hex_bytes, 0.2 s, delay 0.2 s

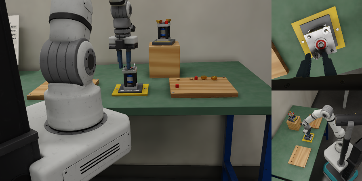R -58 263 1089, 0 100 1, 94 0 -34, 25. Base. Camera 383, -1 33 95, 100 4 0

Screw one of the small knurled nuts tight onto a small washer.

9039B079A803803684ADF800800800
